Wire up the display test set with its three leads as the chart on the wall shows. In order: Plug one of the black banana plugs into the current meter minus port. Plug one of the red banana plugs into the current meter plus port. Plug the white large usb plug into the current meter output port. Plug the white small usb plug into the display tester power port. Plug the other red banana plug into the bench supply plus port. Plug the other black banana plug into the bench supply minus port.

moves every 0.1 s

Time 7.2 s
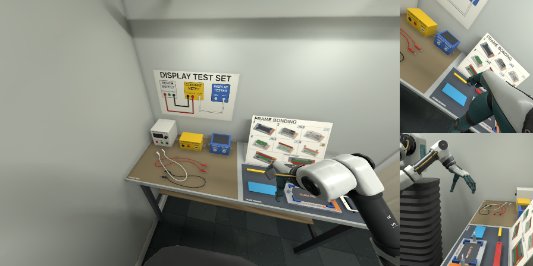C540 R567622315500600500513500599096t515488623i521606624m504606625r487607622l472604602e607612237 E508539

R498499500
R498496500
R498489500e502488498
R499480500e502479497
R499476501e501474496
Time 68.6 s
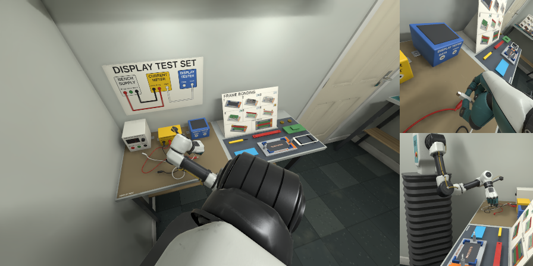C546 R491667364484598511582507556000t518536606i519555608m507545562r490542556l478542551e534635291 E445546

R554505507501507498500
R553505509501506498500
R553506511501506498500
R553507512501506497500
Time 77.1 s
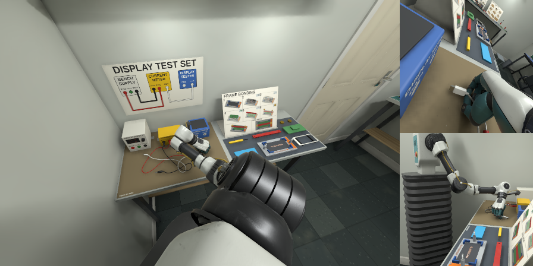C546 R503683377503600504600497499000t518544605i519555606m507543572r490540564l479539558e519629308 E445546

Rm500500497r500500497l501501497
Rm500500497r500500497
Rt502510494m500500497l500500498
Rm500500497r500500497l500500498
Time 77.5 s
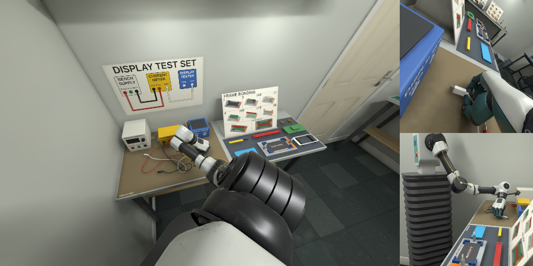C546 R503683377503600504600497499000t518544605i520554606m507543569r490540561l479540555e519629308 E445546

Rm500500497l500500498
hold
Rt501505496i500495497m500500501r500500501l500500501
R499497500t500493500i499504500m500500505r500500502
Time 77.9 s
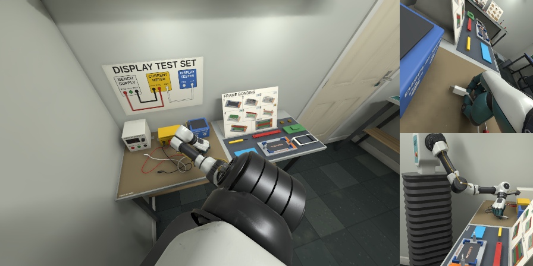C546 R503683377503600504600497499000t518544605i520554606m507543567r490540559l479540554e519629308 E445546

R499493499t500486502i498510502m500500506r499501505l500499505
R499487500t500486503i498511502m500500506
R501481504r500500504l500500504
R503480508t499496500r500500502
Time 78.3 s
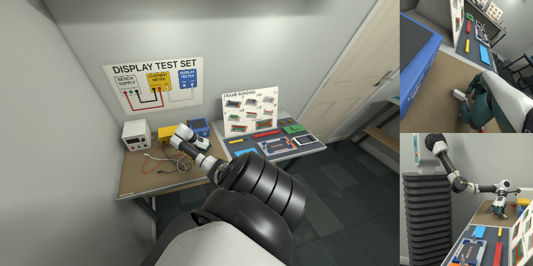C547 R503678378503600504600497499010t518529607i518565608m507543574r490540564l478539559e520628309 E445546

R503484511t500499499r500500502
R503489510
R502494507
hold
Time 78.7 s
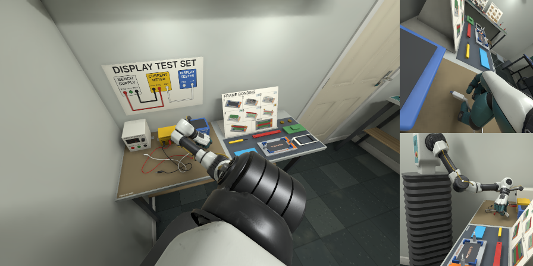C547 R504675382503600504600497499010t518529607i518565608m507543574r490541566l478539559e520626312 E445546

hold
hold
R500499499t500498500i500501500
R500504499t500498499
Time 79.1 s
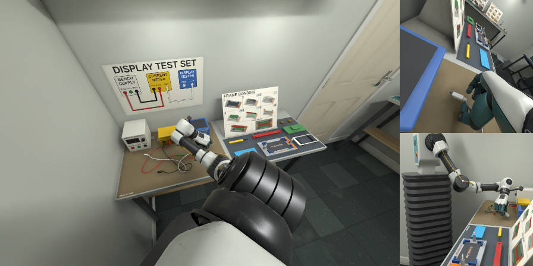C547 R504675382503600504600497499011t518528606i518566608m507543574r490541566l478539559e520626312 E445546

R500510499
R500514499
R499513500
R497510502t499499501
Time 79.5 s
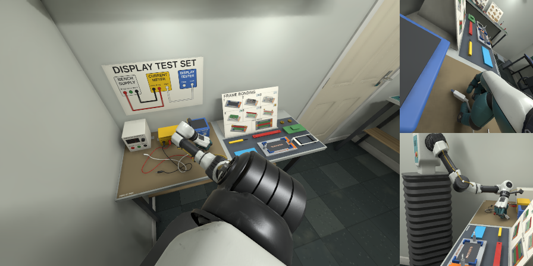C547 R504680382503600504600497499013t518527606i518566608m507543574r490541566l478539559e518626311 E445546

R496505504t500500501
R495501506
R494498507
R495493506
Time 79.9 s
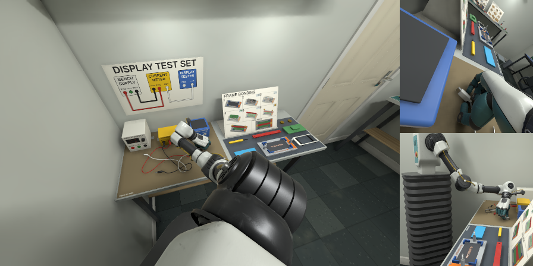C547 R502682385503600504600497499013t518527606i518566608m507543574r490541566l478539559e514625313 E445546

R497489502
R500484498
R503484495
R503488496
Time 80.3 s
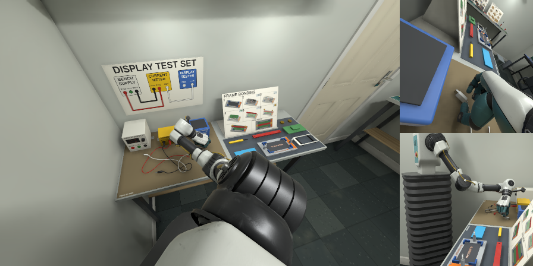C547 R502677385503600504600497499013t518527606i518566608m507543574r490541566l478539559e515625313 E445546

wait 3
Rm499498501
R500498498
Rm499498501
Rm500498502
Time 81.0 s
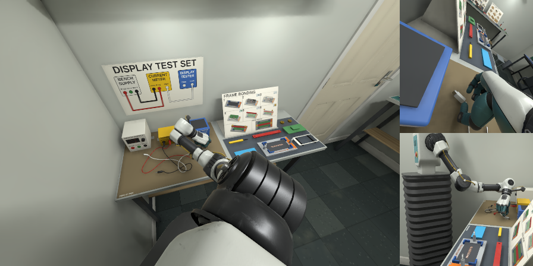C547 R502676384503600504600497499012t518527606i518566608m506541575r490541566l478539559e516625313 E445546

R500498499
Rm500499502
Rm500499502
Rm500499503
hold
Rm500499503
hold
Rm500499502
Rm500499502
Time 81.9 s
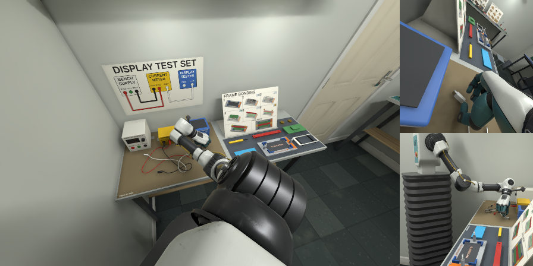C547 R502676384503600504600497499010t518527606i518566608m506538582r490541566l478539559e516625313 E445546

R500500501502502498500m500499503
R499502504506505495500
R499504507509509493500m500499503
R498504507512510492500m500499503
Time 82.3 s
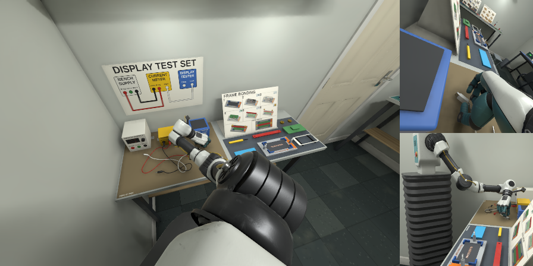C547 R502678387510599511599491491009t518527606i518566608m506536586r490541566l478539559e512625313 E445546

R499503505512510492500m500499503
R498502502511509492500m500499503
R499502501508507494500m500500503
R498504500m500500503
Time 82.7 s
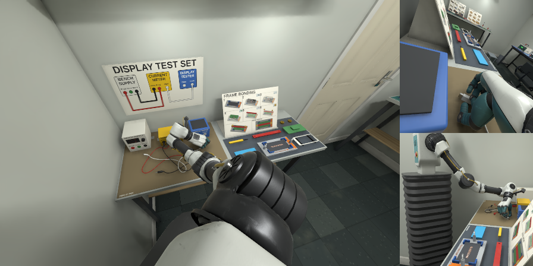C547 R502679389520596521597484479009t518527606i518566608m506535590r490541566l478539559e505623313 E445546

R499504500m500500503
R498504499
R499505499m500500503
hold
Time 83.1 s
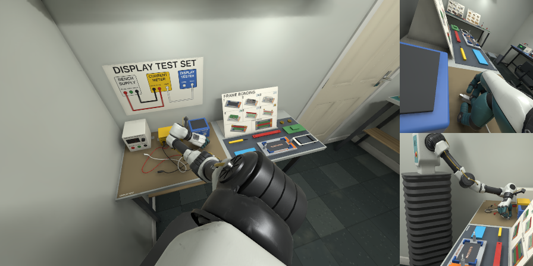C546 R502679390521595522596484479008t518527606i518566608m506534589r490541566l478539559e502622315 E445546

Rm499501504
Rm499502505
Rm500503506
Rm500504506
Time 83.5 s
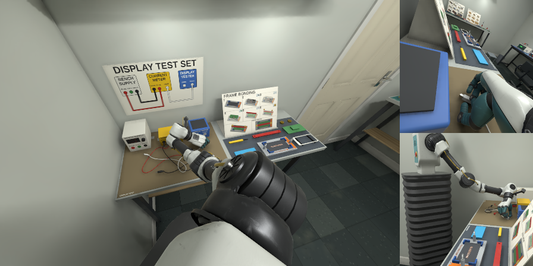C546 R502679390521595522596484479008t518527606i518566608m505534590r490541566l478539559e503622315 E445546

R499505498500500500500m500501503
Rm500500502
hold
hold
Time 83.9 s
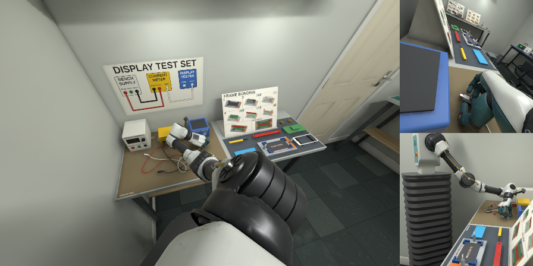C546 R501679390521595522596484478008t518527606i518566608m506534588r490541566l478539559e502622315 E445546

hold
Rm500501502
hold
hold
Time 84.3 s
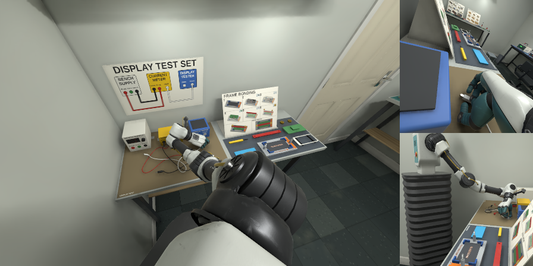C546 R501680390521595522596484478008t518527606i518566608m506533587r490541566l478539559e502622315 E445546

hold
hold
R502502497
R503500497m500501502
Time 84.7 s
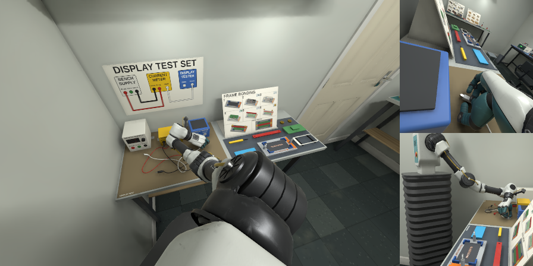C546 R502680389521595522596484478008t518527606i518566608m506533587r490541566l478539559e502622314 E445546

R504498497
R502496497m500501502
R500495497
R498495498
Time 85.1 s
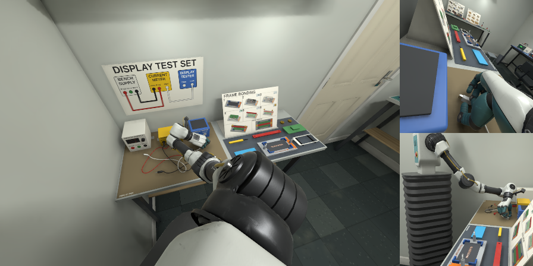C547 R502679388521595522596484479008t518527606i518566608m506534589r490541566l478539559e504623313 E445546

hold
hold
hold
R498500499493502502500
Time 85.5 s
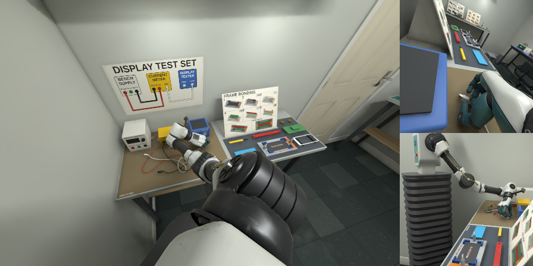C547 R502679388521595521596484479008t518527606i518566608m506534589r490541566l478539559e504623313 E445546

R497502499486503503500
R496503500488502503500
R498504499
R500502498499500501500
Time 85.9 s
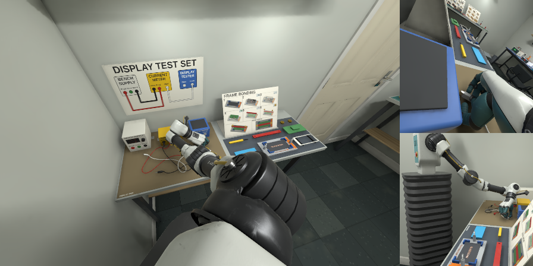C547 R501680388518598509596484478008t518527606i518567608m506534588r490541566l478539559e499618318 E445546

R502501498m500501502
R504500497
R507499497
R509500496500500501500
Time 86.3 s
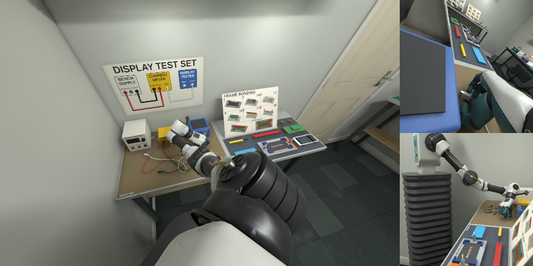C547 R502680388518598508596485478008t518527606i518567608m506533587r490541566l478539559e500619318 E445546

R509500497501500502500
R509501496501500504500m500501502
R508501496501500505500
R508503496501500505500
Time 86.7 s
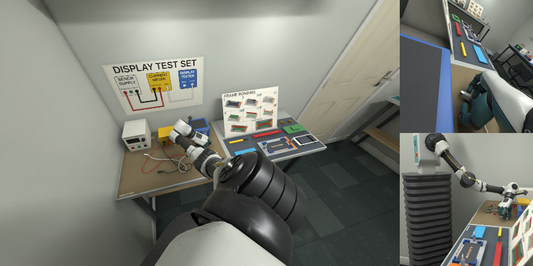C546 R504681388513599509597489478007t518527606i518566608m506533586r490541566l478539559e506621317 E445546

R507504497502500505500
R506505497502500506500
R506505497501500505500m500502504
R505505497
